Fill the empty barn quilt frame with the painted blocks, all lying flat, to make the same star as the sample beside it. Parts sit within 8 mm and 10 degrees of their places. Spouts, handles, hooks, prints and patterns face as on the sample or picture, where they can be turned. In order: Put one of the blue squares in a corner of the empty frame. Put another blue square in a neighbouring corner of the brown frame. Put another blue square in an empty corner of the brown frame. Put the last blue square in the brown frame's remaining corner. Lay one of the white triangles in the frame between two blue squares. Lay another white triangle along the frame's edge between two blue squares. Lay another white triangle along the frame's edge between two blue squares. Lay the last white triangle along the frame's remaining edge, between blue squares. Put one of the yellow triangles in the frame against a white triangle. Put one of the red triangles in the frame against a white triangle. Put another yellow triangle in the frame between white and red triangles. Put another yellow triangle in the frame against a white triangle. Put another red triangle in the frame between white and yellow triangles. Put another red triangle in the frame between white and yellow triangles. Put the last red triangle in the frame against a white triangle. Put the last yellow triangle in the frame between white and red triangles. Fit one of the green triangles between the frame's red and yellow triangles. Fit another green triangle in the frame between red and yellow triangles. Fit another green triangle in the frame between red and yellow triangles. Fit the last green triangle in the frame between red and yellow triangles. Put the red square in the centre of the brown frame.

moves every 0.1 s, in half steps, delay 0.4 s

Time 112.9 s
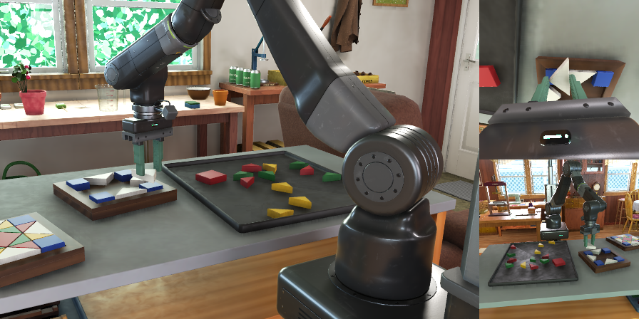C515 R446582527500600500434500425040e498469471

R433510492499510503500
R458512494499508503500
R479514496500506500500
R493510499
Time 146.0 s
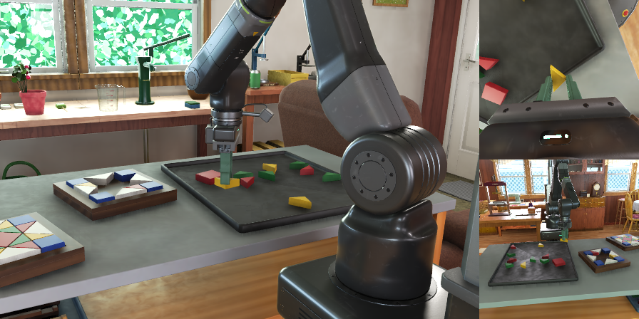C515 R491582515500600500491500400028e522452463

R403500538
R403500538
R406500539
R421506533501498502500
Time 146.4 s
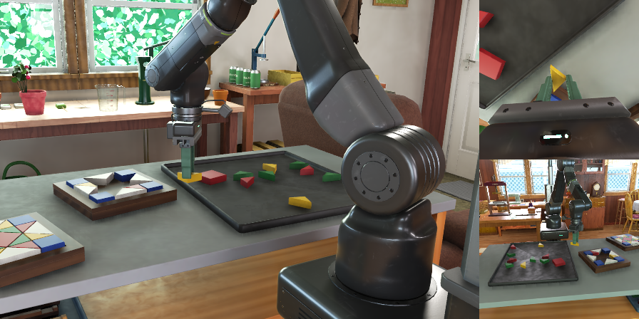C515 R469582524501600499492500400028e510460468

R439510525
R461512515
R478514510
R493510503
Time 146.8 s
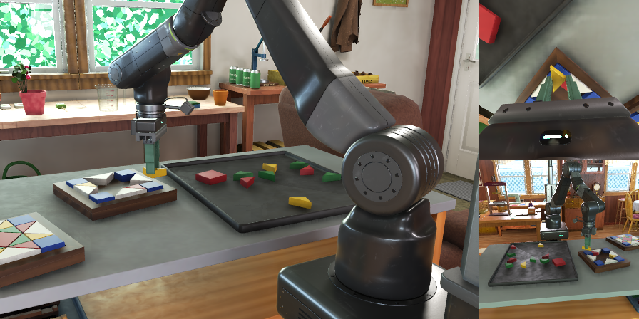C515 R448583533501600500492500400028e498471473

R500504500
hold
hold
hold
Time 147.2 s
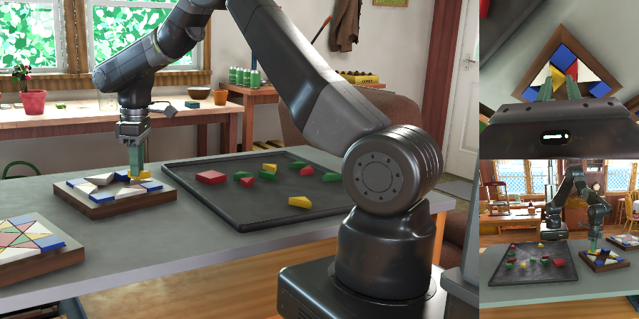C515 R439586536500600500493500400028e491478476

hold
hold
R504496500
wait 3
R503504501
R503508501
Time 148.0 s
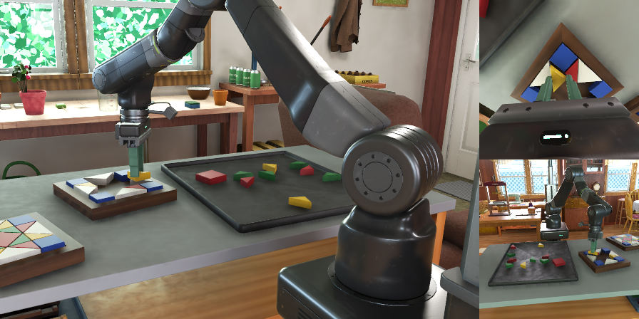C515 R440586536500600500493500400028e491479477

R503514501
R504516498
R506514499
R509508500
R509504500
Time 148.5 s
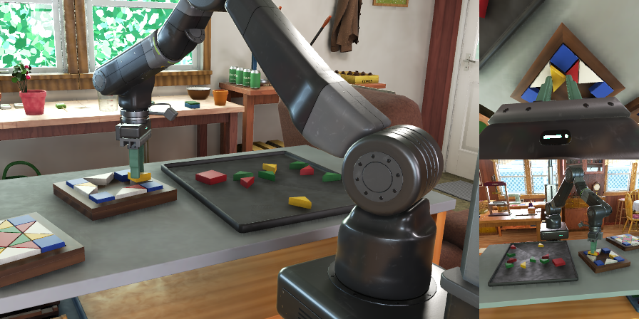C515 R440587537500600500493500400028e491479477

R506502499
R504500498
hold
hold
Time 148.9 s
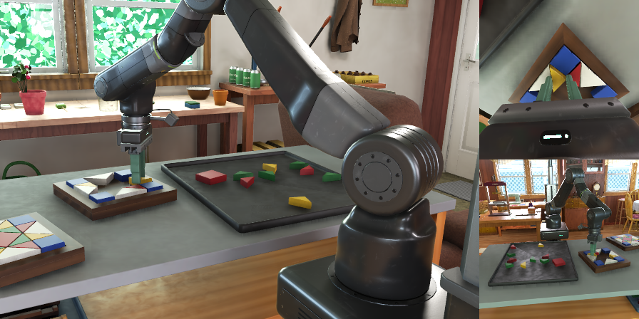C515 R440590537500600500493500400028e490480478

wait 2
R504498498500500500510
R504498498500500500505
R502498499
hold
R502492499
R504482498
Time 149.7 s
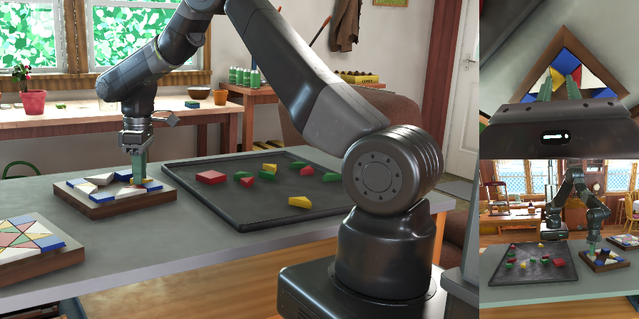C515 R441591537500600500493500400028e491480478

R518476496501502502500
R539478494500504500500
R560480493500508500508
R579488491500512500500
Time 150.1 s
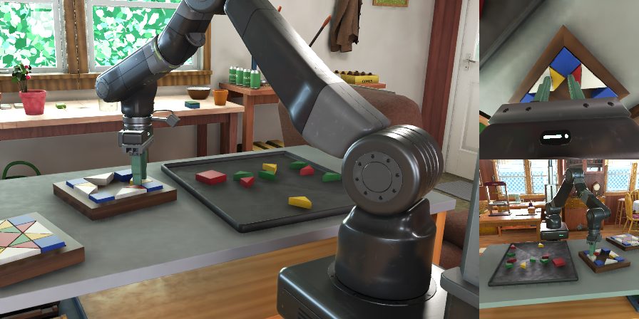C515 R441591537500600500493500400033e491480478

R595492488500514500500
R605496484500512500500
R611498484500512500500
R612498486500514500500
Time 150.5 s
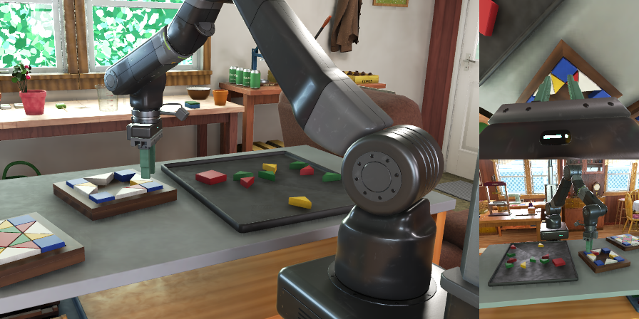C515 R448586536500600500490500401033e496474476

R610498486500514500500
R609500485499512498500
R611500484499512498500
R611498484500512500500
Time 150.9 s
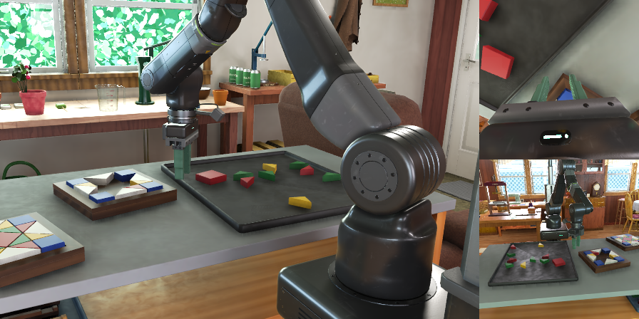C515 R470585533499600500480500402041e508465475

R609498485500512500500
R609498485499514498500
R610500486501514497500
R609500485502512499500
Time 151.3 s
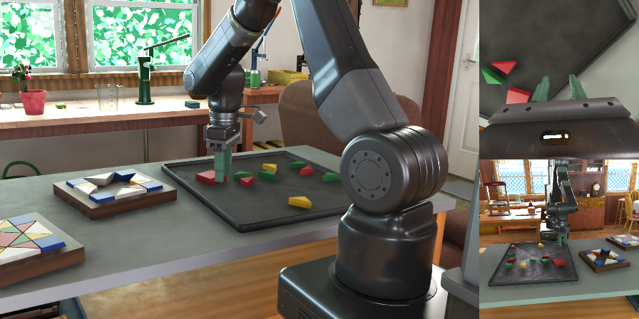C515 R495586530500600500470500405041e520458473

R598504485500512500500
R582510488499514498500
R558516492499512498500
R533518494499510498500
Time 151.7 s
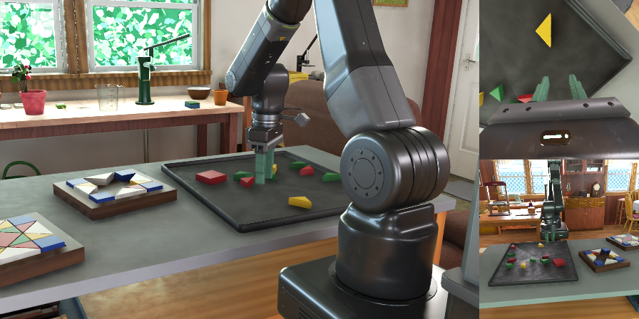C515 R519586527500600500461500408041e531453472

R515516495500508500500
R505508498
hold
hold
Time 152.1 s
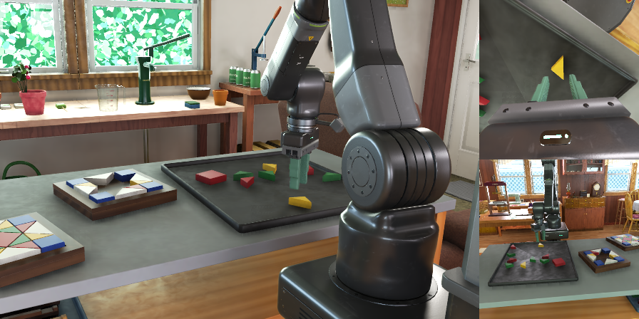C515 R537588525499600500452500412041e539452474

R499500498
hold
hold
hold
hold
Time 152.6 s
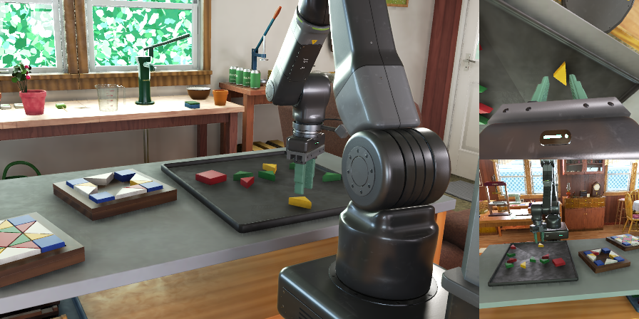C515 R539590525499600500449499414041e540453476

hold
R497498499
R497500497
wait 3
R502510499
R502522499
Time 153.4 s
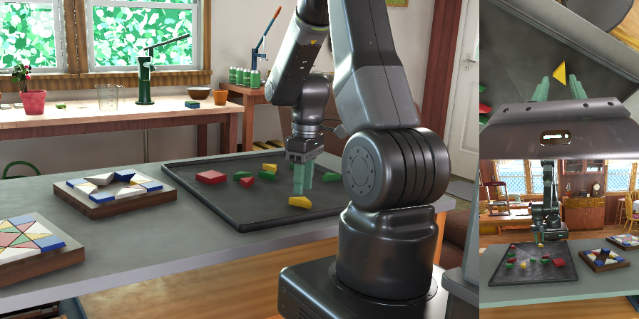C515 R538590524499600500449499414041e539453476

R501524497
R499520498
hold
R501502497
hold
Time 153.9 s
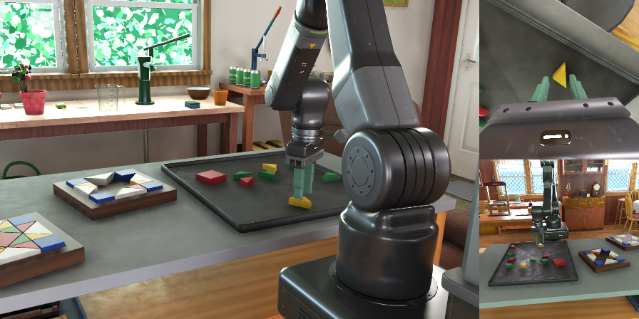C515 R539594524499600500449499414041e539454478

R501500497502500499483
hold
hold
hold
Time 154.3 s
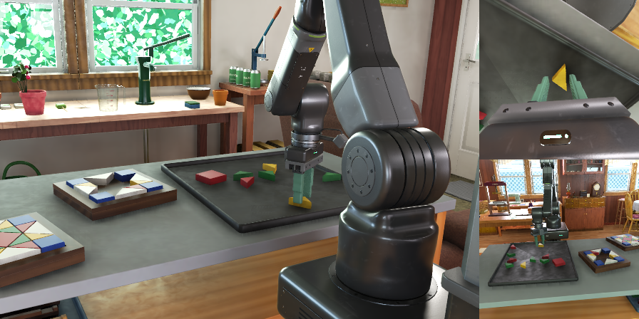C515 R539596524499600500449499414041e538456480

hold
hold
R499498498500500500495
hold
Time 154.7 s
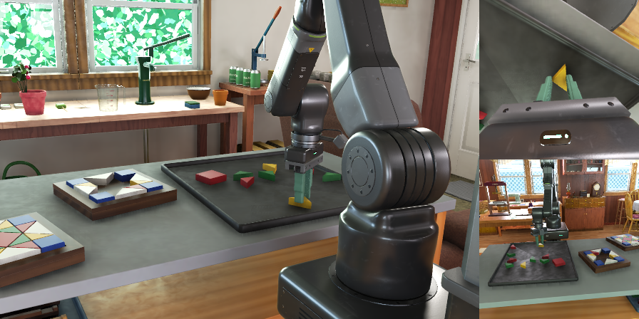C515 R539596524500600500449500414028e538456480

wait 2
R502488499
R501474497
R495458498500492500500
R484450498500480500500
R463454496500472500500
R441464495500466500500
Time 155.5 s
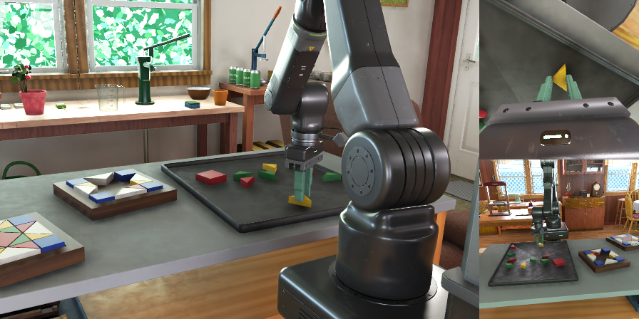C515 R539594524500600500449500414028e538455479

R430478496500464500500
R426488496500462500500
R424496496498462501500
R426498496498464501500
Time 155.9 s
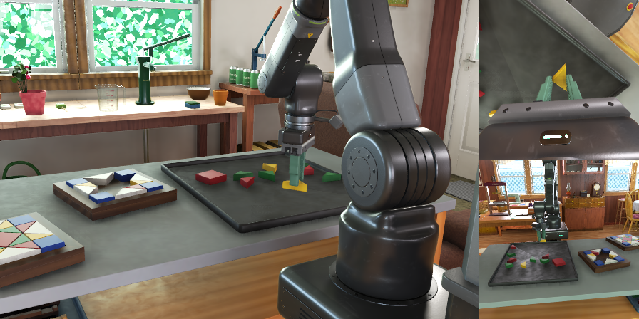C515 R533584524500600500464500407028e539451471

R426500496501464502500
R424498496501464502500
R426498496500464500500
R426500496500464500500
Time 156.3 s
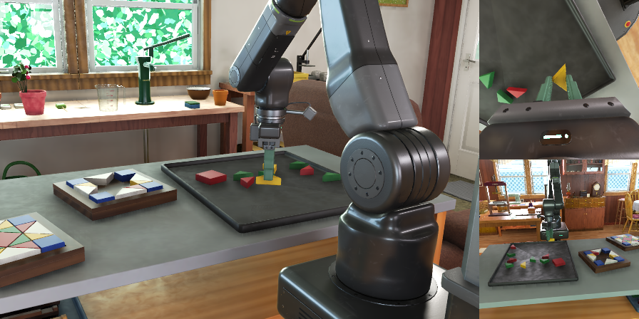C515 R516582523500600500492500400028e532451468

R426500496501462502500
R426498496501462502500
R426498496500464500500
R426498496500464500500
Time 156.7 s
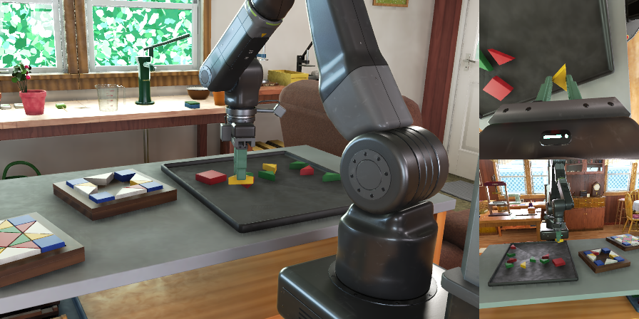C515 R499582523501600500520500402028e525453468

R426498496499464503500
R427498497499464503500
R427500497500464500500
R426500496500464500500
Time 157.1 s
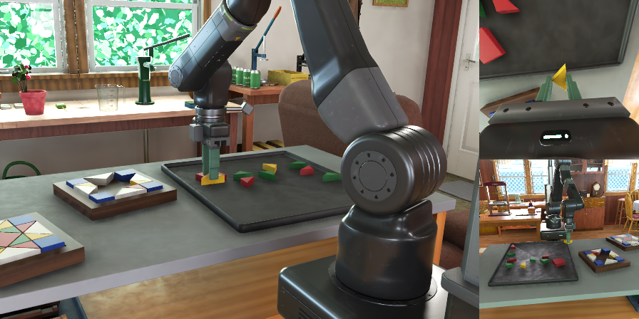C515 R483582522501600500547500412028e516456467

R426498496501464502500
R429498497501462502500
R427498497501462502500
R426500496500464500500
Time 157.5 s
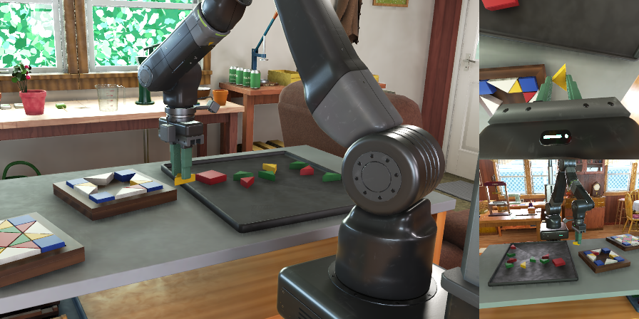C515 R466582521501600500569499428028e508461467

R428500495500464500500
R429500497501464502500
R431504498499464503500
R437510497498464501500
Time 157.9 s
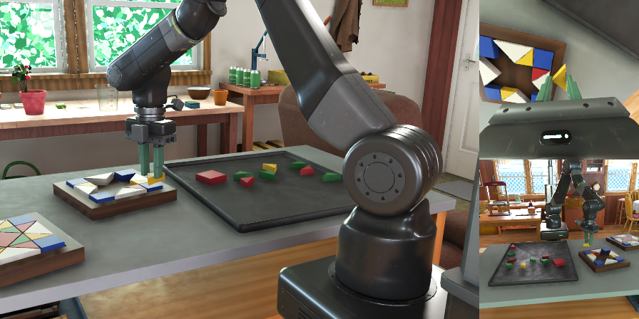C515 R449582521500600500587500451028e500466467

R458514499500468500500
R478514499501474502500
R491508500501486502500
R499504498501494502500
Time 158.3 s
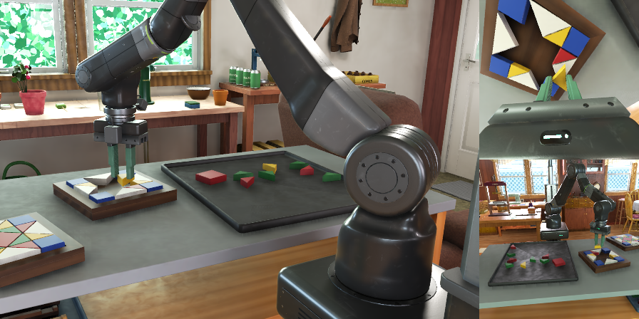C515 R433583520500600500597500477028e491473467

hold
R504498498500500500500
hold
hold
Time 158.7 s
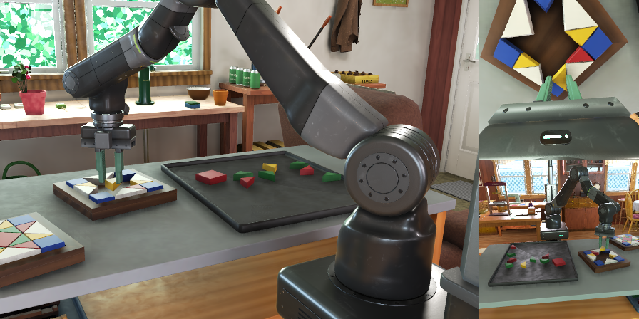C515 R428586520500600500600500493028e486478467

hold
hold
R504498500
hold
R504496500
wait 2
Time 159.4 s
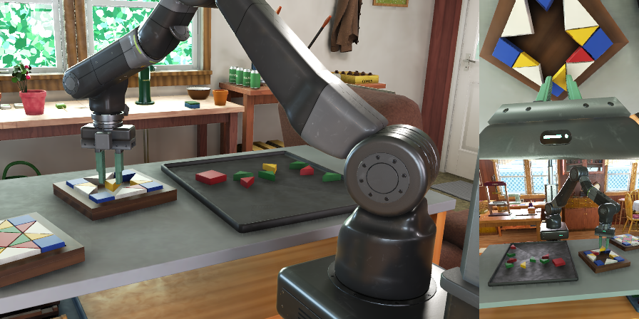C515 R428586520500600500600500493028e486478467

hold
R502504499
R502510499
R504514498
R504514498
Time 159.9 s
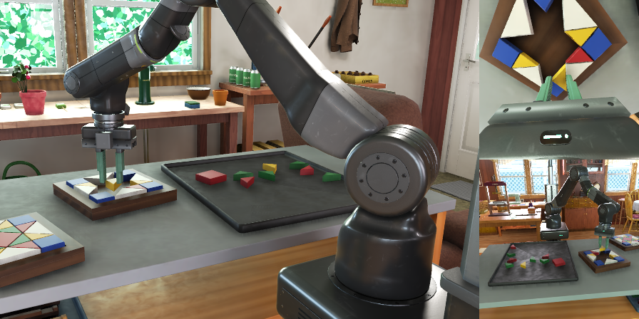C515 R428586520500600500600500493028e486478467

R503512497
R504508494
R506504493
R506502493
